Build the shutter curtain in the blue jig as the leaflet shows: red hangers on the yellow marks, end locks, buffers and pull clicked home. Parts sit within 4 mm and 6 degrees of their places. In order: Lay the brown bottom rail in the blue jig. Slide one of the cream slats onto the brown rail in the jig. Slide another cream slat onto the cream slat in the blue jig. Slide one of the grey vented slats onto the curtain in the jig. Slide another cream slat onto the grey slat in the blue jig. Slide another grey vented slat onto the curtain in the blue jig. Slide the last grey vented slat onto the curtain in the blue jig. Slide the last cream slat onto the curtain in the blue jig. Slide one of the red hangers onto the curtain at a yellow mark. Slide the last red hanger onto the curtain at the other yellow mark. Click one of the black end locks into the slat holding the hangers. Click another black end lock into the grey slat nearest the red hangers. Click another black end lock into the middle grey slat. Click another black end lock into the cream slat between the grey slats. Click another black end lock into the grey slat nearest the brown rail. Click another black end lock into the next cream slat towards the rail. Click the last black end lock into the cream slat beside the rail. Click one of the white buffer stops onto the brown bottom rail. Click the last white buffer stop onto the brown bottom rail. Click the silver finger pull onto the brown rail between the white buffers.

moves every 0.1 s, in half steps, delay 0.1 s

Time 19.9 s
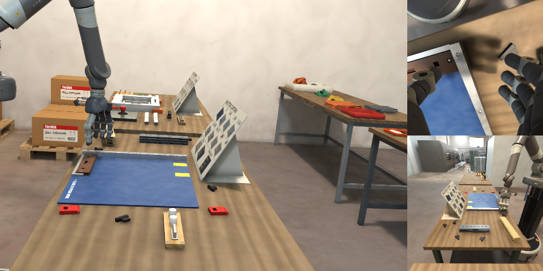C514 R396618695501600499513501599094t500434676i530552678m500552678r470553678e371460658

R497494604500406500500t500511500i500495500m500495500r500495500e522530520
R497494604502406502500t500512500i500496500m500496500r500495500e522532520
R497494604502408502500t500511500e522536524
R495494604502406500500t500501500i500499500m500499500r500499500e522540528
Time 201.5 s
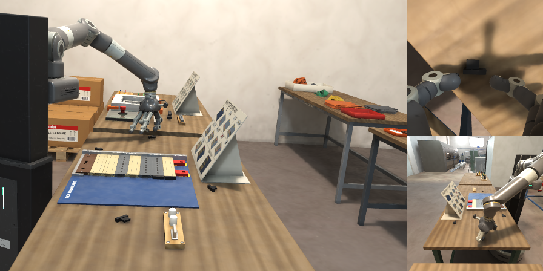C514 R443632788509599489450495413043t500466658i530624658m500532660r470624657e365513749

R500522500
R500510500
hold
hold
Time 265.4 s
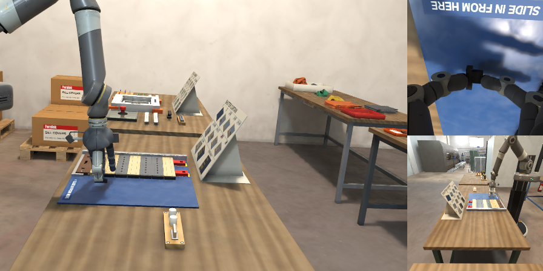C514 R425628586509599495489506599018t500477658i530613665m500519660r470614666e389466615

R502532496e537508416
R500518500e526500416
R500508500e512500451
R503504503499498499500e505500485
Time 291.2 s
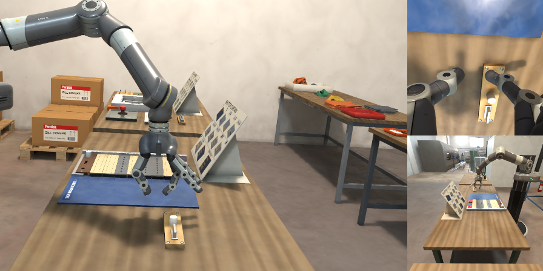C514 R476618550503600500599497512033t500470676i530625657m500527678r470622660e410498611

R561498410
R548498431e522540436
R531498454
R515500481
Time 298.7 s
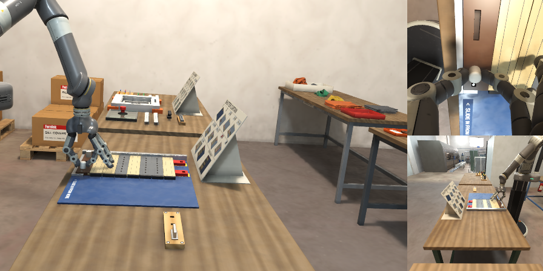C514 R398628633504600500599496512016t500479675i530599675m500518677r470602674e344478661

R500514500
R500516500
R500516500
Rt500515495m500475490
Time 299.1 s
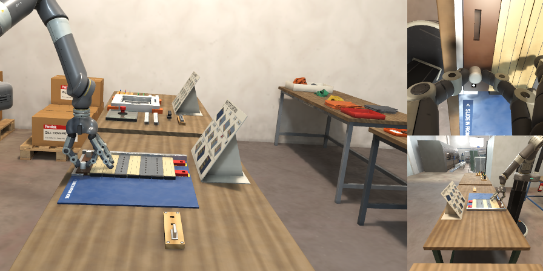C514 R398628633505600501599495512015t500480675i530599675m500518677r470603674e345479661

Rt500516494m500474489
Rm500472488
Rt500513496m500479492r500504497
R500510500t500504499m500492498r500502499
R501508501t500499500m500501500r500501500
R501506501t500498500m500502500
R500502500t500497500m500503500
R501498499t500497500r500499500
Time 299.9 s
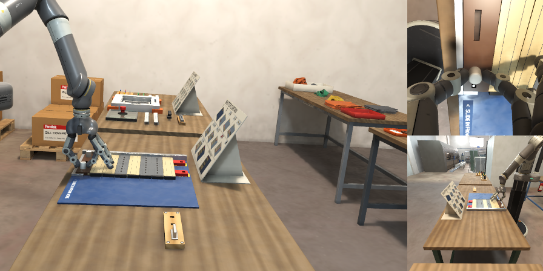C514 R398629634504600500599496512019t500478675i530599675m500520677r470602674e345479661

R501494499t500497500i500505497m500502500r500504498
hold
R499494501i500510494m500502500r500509494
R499484499t500498501i500514490m500502501r500512491
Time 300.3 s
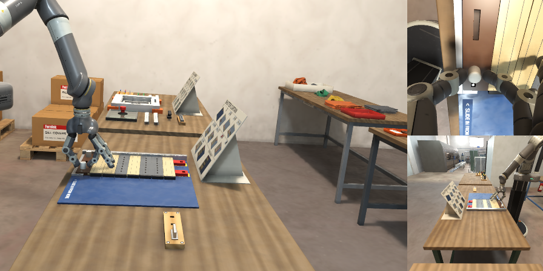C514 R398628633504600500599496512025t500475675i530603673m500523677r470605672e345478661

R500470497i500514490m500502501r500511492
R506460495t500498501i500513490r500512490
R513460485i500509493r500509493
R528474463i500506495
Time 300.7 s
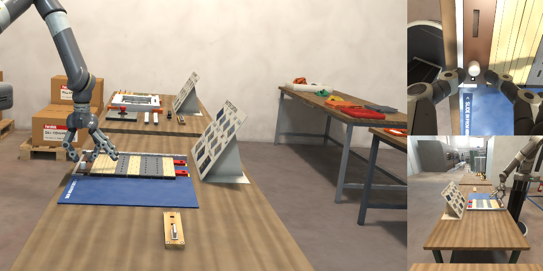C514 R398622633505600501599495512028t500473676i530618662m500525678r470618663e343473658

R547490439r500503497
R564500422r500501499e577512480
R571500409i500501499e587516473
R574498406e590516465
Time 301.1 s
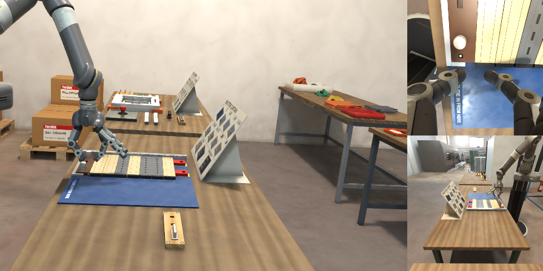C514 R408619620504600500599496512029t500473676i530624657m500525678r470624658e354472653

R574500403e591518459
R575500405e586520455
R575498405500500497500e581520452
R574498403e577524450
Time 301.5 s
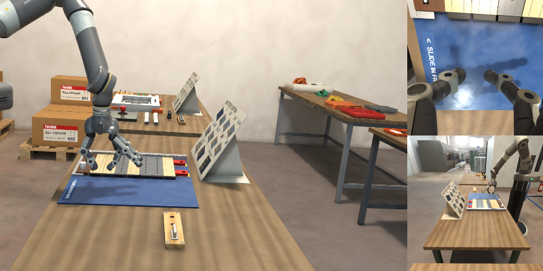C514 R425618599504600501599496512029t500473676i530624657m500525678r470625657e374476644

R574498406
R574500406
R574500406
R573498405
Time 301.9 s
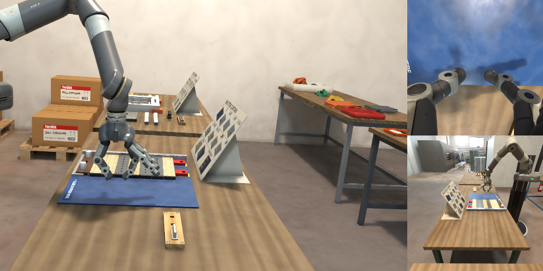C514 R442618578504600501599495512029t500473676i530625657m500525678r470625657e391481631

R574498403e556536437
R575498405500500497500e552538435
R574498406e549538430
R574498406e545540425
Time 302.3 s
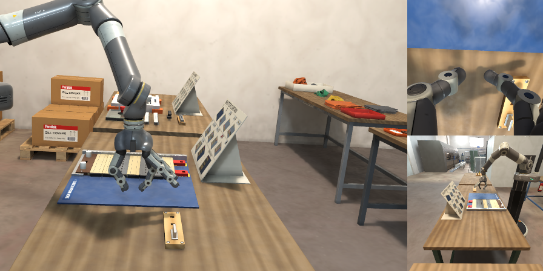C514 R458618556505600501599495512029t500473676i530625657m500525678r470625657e404490616

R573500405e542546422
R575500405e537548419
R574498406e531550413
R571498409e524552412
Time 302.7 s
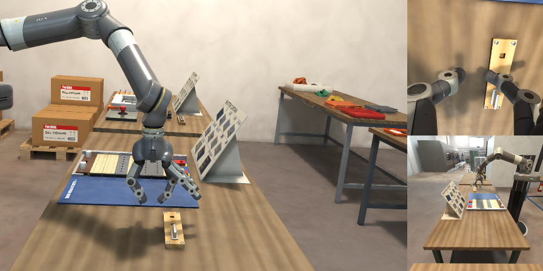C514 R475618535504600501599496512029t500473676i530625657m500525678r470625657e414500598

R567498416499500496500e519550411
R552500435e509540431
R533500459e506530454
R518498484
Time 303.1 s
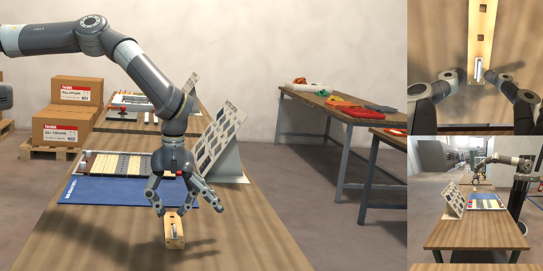C514 R489618516505600501599495512029t500473676i530625657m500525678r470625657e419512579

R506498497
hold
R500500500
R500502500
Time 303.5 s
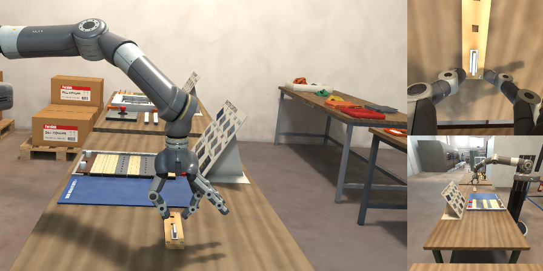C514 R491618514506600500599494512029t500473676i530625657m500525678r470625657e419514576

R501512501
R501526504
R500538503
R501542501
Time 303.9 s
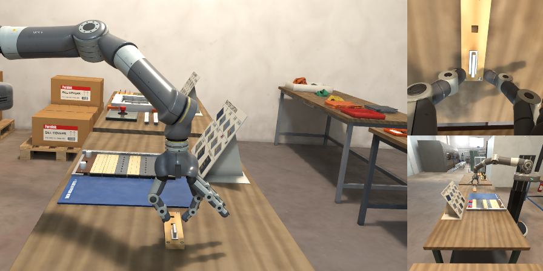C514 R491621514506600500599494512029t500473676i530625657m500525678r470625657e419516576

R500534500
R500522500
R501510501
hold
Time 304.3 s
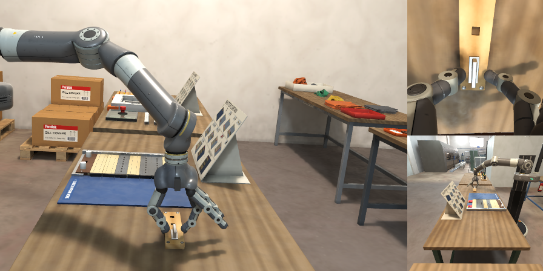C514 R492628514506600500599494512029t500473676i530625657m500525678r470625657e419520575

hold
hold
Rt500505500m500495500
R499500501500502500500
Rt500505500m500495500
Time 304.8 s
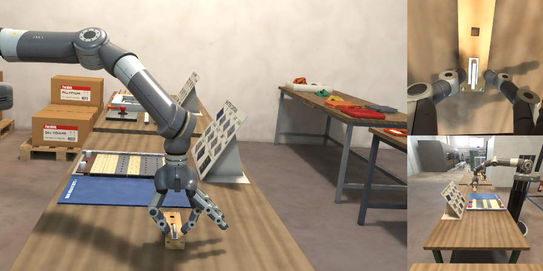C514 R492629515506600500599494512025t500475676i530625657m500523678r470625657e419521575

Rt500505500m500495500
Rt500505500m500495500
Rt500505500m500495500
Rt500505500m500495500
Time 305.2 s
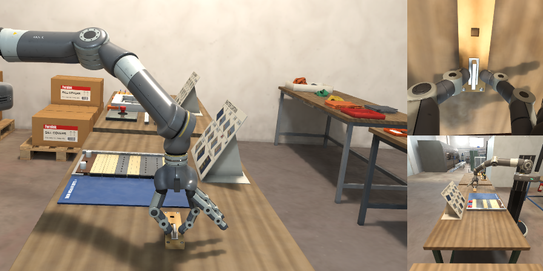C514 R491629515506600500599494511013t500480676i530625657m500517678r470625657e419521575

Rt500505500m500495500
Rt500505500m500495500
Rt500500499m500498500
Rt500504498i500498502m500493497r500498502
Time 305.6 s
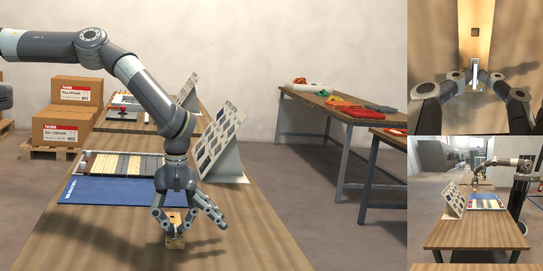C514 R491629515506600500599494511005t500484676i530625657m500513679r470625657e419521575

Rt500509496i500493506m500485493r500493506
Rt500514494i500493506m500480490r500493506
Ri500492506r500492506
R499492499i500492506r500492506
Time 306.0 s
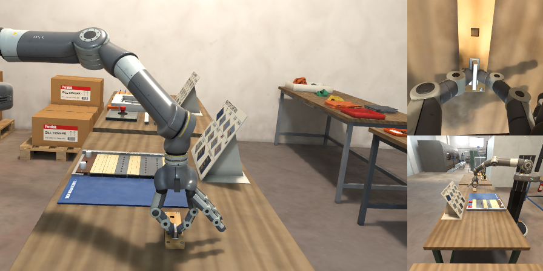C514 R491629515506600500599494511002t500485675i530619662m500511677r470619662e419521575

R499478499i500492506r500492506
R496468507i500492505r500492505
R489466518i500492505r500492505
R475474537i500492505r500492505
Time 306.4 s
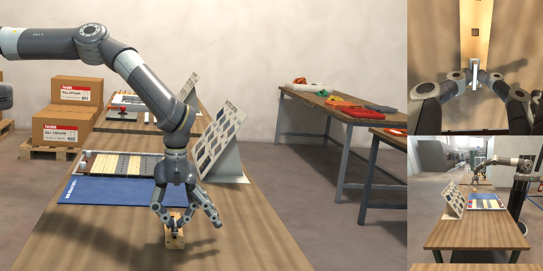C514 R491624516506600500599494511002t500486675i530608669m500511677r470608669e419517576

R457482562i500492505r500492505e489450576
R443486583i500492504e484446589
R436488593e474442593
R432492597e469446589
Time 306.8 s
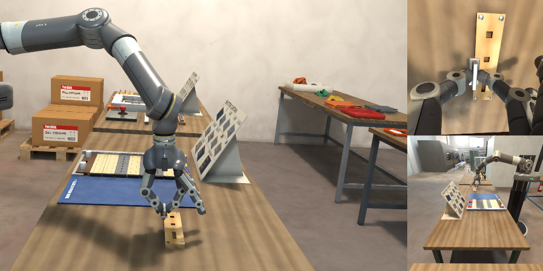C514 R481620531507600500599493511002t500486675i530599675m500511677r470600674e417506591

R430496598501500501500i500497501e463450586
R432496597e460456581
R432498597e456460579
R432500597
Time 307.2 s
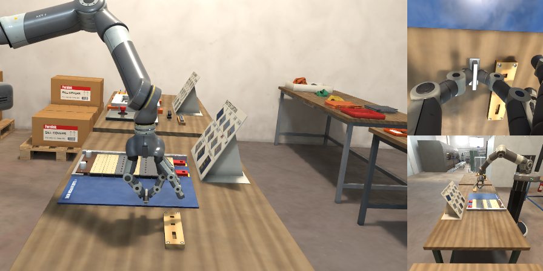C514 R465619552508600501599492511002t500486675i530595676m500511677r470599675e408494610

R433500598
R433498598
R432498597e440470567
R432500597e435474566
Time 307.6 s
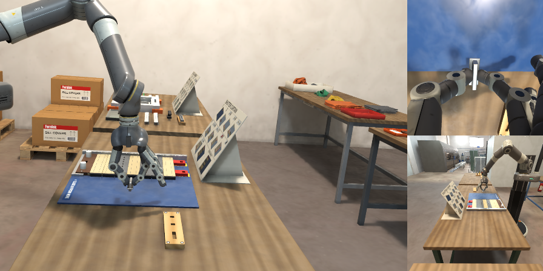C514 R450619574507600501599493511002t500486675i530595676m500511677r470599675e397485626

R432500597e431474561
R432498597e429476558
R432498597
R433498598500498500500
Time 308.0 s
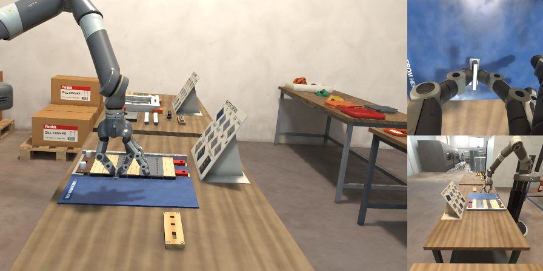C514 R435618596507600501599493511002t500486675i530595676m500511677r470599675e381479641

R433498598
R432498597
R433498595e412492541
R433496595
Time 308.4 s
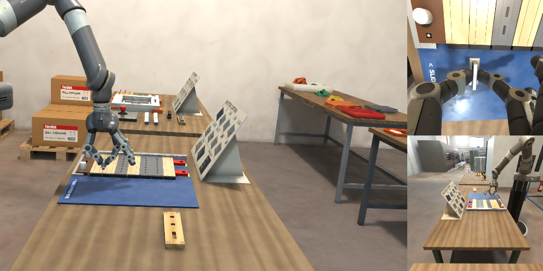C514 R419618618508600501599492512002t500486675i530595676m500511677r470599675e362474651

R432496597
R433496595
R435498594
R443498583
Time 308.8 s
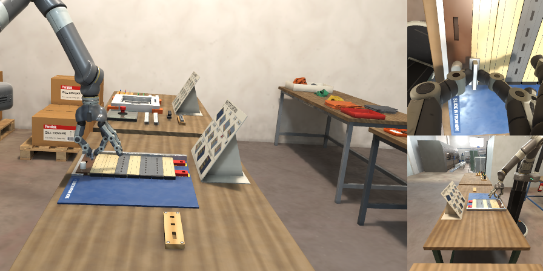C514 R404617639508600500599492512002t500486675i530595676m500511677r470599675e341472658

R455500564
R472508540
R488522517e491520514
R497522506
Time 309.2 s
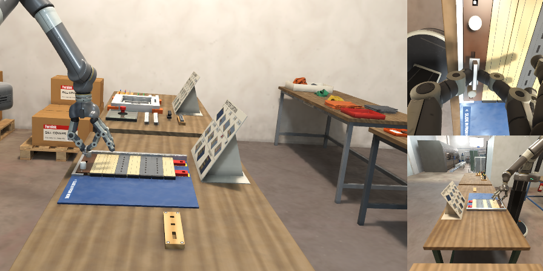C514 R396618652508600500599492512002t500486675i530595676m500511677r470599675e328473660

R500510503
R501502499
R500500497
hold
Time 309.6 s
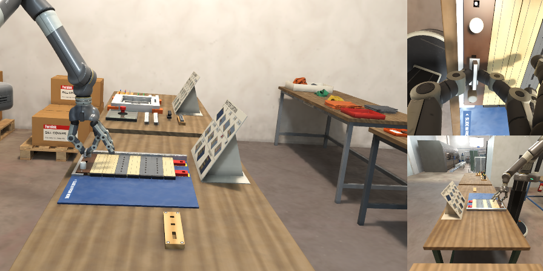C514 R396621652507600501599493512002t500486675i530595676m500511677r470599675e328476662

R500506500
R500516500500502500500
R501522501
R501520501500502500500
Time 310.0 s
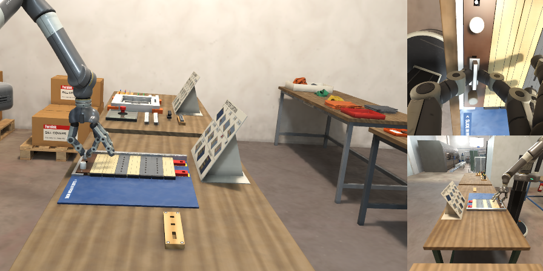C514 R396623652507600501599493511002t500486675i530595676m500511677r470599675e329477663

R500516500
R500514500
R500510500
R500504500
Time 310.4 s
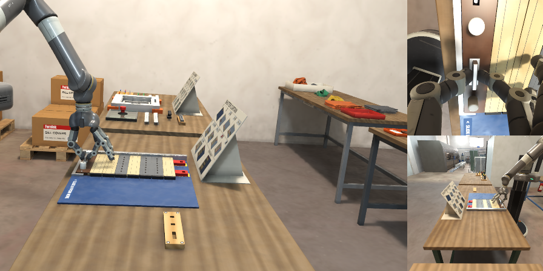C514 R396627652507600500599493510002t500486675i530595676m500511677r470599675e330480664

hold
hold
R500506500t500518492i500501500m500473486r500501499
R500512500t500521490m500469483r500500499
R500514500i500499500m500468482r500499500
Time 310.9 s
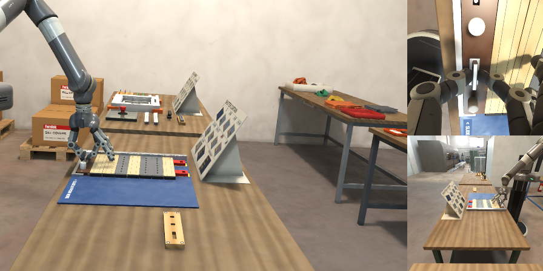C514 R396628652507600501599493510002t500486675i530595676m500511677r470599675e331481665

R500514500r500497501
R500514500r500496502
R500514500500500500500
hold
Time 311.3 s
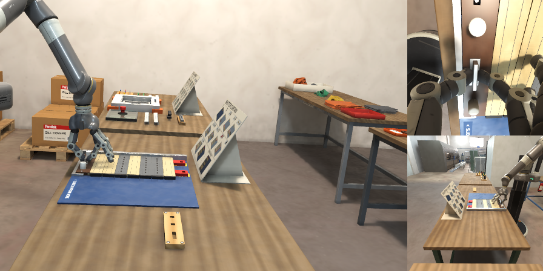C514 R396629652507600501599492510001t500487675i530594676m500511677r470597675e331482665

hold
R500510500t500515493m500475488
R500506500t500505498m500491497
R500504500t500499500m500501500
R500502500t500498500m500502500
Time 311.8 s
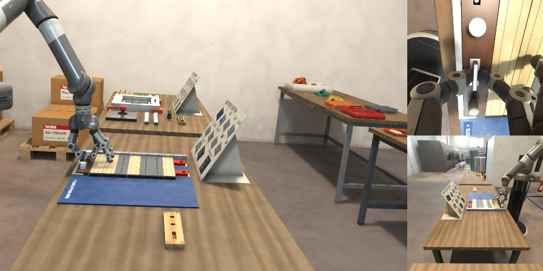C514 R396629652508600501599492510002t500486675i530594676m500511677r470595676e331481665

R501500499t500497500m500502500
R503498500t500496500m500503500
R503496500t500486500i500514493m500514500r500515492
R500494500t500478501i500520489m500521501r500519489
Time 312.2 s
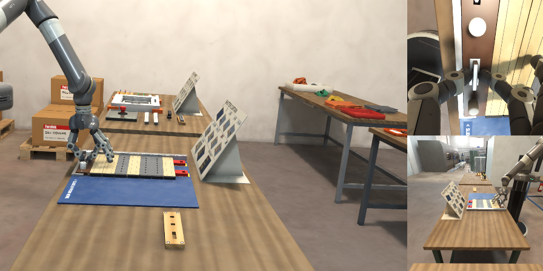C514 R396628652507600501599492510008t500483675i530594676m500514677r470595676e331481665

R499482499t500473501m500526501r500518489
R500468500t500472500i500515490m500527500r500515489
R499456501500494500500t500472500i500511491m500527500r500511491
R497452503499484501500t500472500i500509493m500527500r500508493
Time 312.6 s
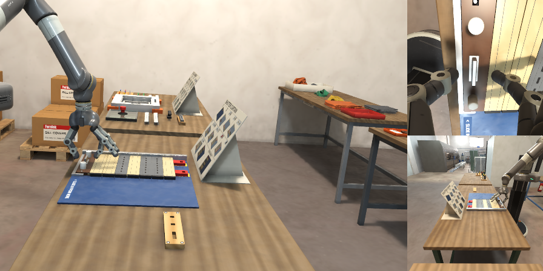C514 R396624652508600501599492510061t500457676i530615665m500542679r470616664e330478663

R496454507500462503500t500478500m500520500
R495460510498440504500i500503498m500512499
R495458513498424504500i500501499r500501499e507456463
R494452517497412503500e506452459
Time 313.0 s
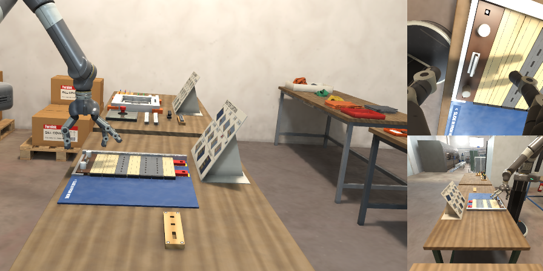C514 R395614654506600502592494538116t500430676i530624657m500569679r470624657e329468656

R489450518496408504500e507452455
R491450517496408504500i500503497e504456455
R494452517494414503500
R494456517496424501500
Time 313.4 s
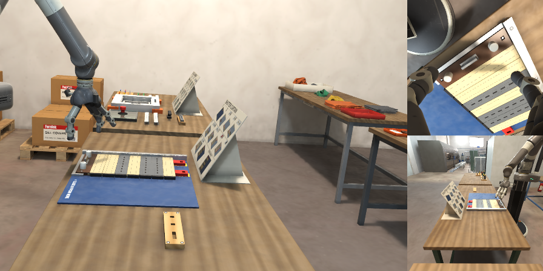C514 R393603657501600503545497589120t500428676i530622660m500571678r470624657e331457646

R494470511496444501500
R496480507497464500500
R498490504499482501500
hold
